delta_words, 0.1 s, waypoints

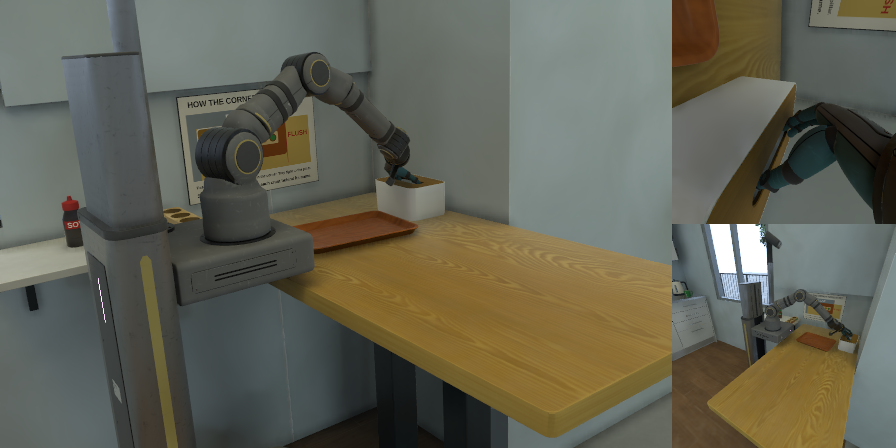R 172 375 1780, 60 67 44, -54 -6 84, 66, tips 12 0 105, 17 79 106, 3 78 105. Base. Camera 414, -2 26 96, 100 6 0

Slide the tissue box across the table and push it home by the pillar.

R left 41 away 57 ccw 1 close 2t500503500i500500500m500499500 B500500500
